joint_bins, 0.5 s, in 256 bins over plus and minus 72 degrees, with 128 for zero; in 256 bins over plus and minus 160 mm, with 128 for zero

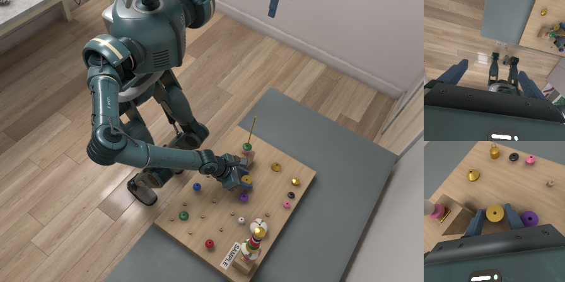R joints 100 47 -124 99 -96 17 11, 565 -154 49, 50 50 -70, 71 -71 0, 47. L joints 155 33 -120 79 -41 110 -139, 391 214 456, 0 0 -100, 0 -100 0, 110. Torso joints 351. Base. Camera 741 -745 1118, -28 50 -82, 82 57 7

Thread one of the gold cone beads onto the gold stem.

128 128 128 128 130 128 126 99 128 128 128 128 128 128 128 255 128 128 128 128
